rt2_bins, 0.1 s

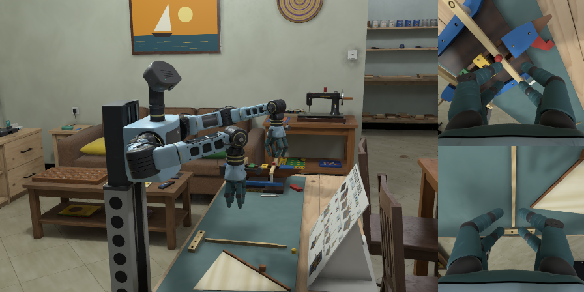R 434 -338 160, 0 1 -100, -3 -100 -1, 23, tips 19 -19 131, 19 19 131, -19 20 131, -19 -20 131. L 515 306 165, 0 -1 -100, 78 -62 0, 28, tips 19 23 131, 19 -21 131, -19 -21 131, -19 22 131. Base. Camera 682 -1753 687, -20 95 -23, 98 20 -2

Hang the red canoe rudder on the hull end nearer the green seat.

0 128 128 128 128 128 128 203 128 128 128 128 128 128 128 128 128 128 128 128 138 121 122 129 128 152 160 128 128 128 128 128 128 128 128 128 128 127 128 128 128 128
